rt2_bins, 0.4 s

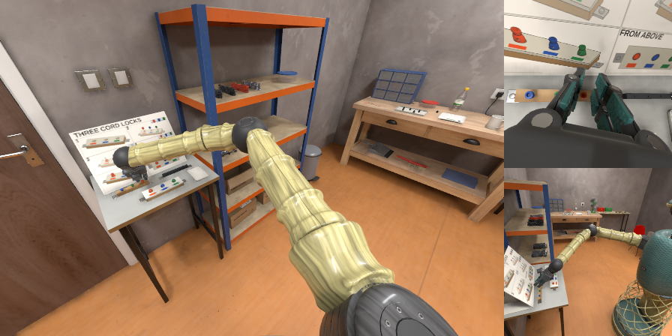R 1032 -75 55, 63 -10 -77, -16 -99 0, 22. Camera 121 -54 607, 65 -50 -57, -61 -79 0

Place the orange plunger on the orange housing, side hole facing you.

0 129 128 123 128 128 128 205
